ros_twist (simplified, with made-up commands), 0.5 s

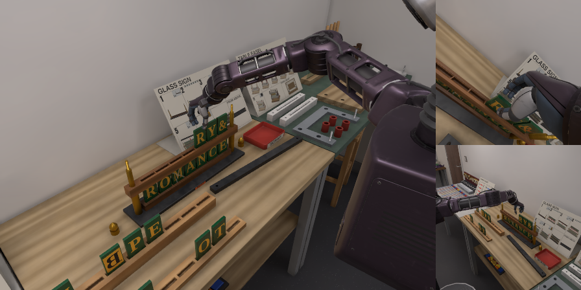R 641 -218 226, 0 1 -100, 99 -10 -1, 28, tips 13 19 105, 20 60 105, 5 60 106, -9 34 56, -18 33 49. Base. Camera 85 403 729, 50 -65 -58, -80 -61 -1

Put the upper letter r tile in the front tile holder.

twist: {linear: {x: 0.024, y: -0.019, z: -0.008}, angular: {x: 0.00, y: 0.00, z: 0.00}}
gripper: {position: 0.029}
thumb: {thumb_x: 0.000, thumb_y: 0.000, thumb_z: 0.000}
index: {index_x: 0.000, index_y: 0.000, index_z: 0.000}
middle: {middle_x: 0.000, middle_y: 0.000, middle_z: 0.000}
ring: {ring_x: 0.000, ring_y: 0.000, ring_z: 0.000}
little: {little_x: 0.000, little_y: 0.000, little_z: 0.000}
cmd_vel: {linear: {x: 0.000, y: 0.000}, angular: {z: 0.000}}
